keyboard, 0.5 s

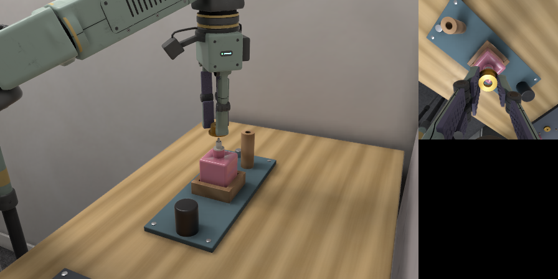R 11 246 608, 0 100 0, 26 0 -96, 25. Camera 388, -1 42 91, 100 2 0

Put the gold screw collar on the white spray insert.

> f16 x10
